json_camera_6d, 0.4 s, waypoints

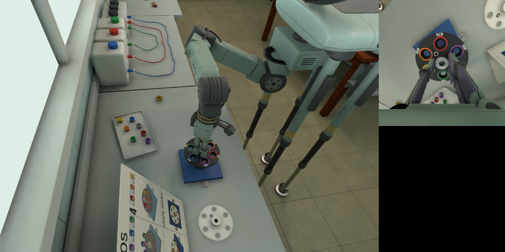R 44 71 759, -6 66 75, -41 66 -63, 29. Base. Camera 1541, 6 -66 -75
{"arm": {"position": [0.044, 0.071, 0.759], "rotation": [0.910, 0.343, -0.231, -0.409, 0.664, -0.626], "gripper": 0.029}, "base": [0.000, 0.000, 0.000]}

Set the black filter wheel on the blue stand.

{"arm": {"position": [0.043, 0.093, 0.784], "rotation": [0.910, 0.343, -0.232, -0.410, 0.664, -0.626], "gripper": 0.019}, "base": [0.000, 0.000, 0.000]}
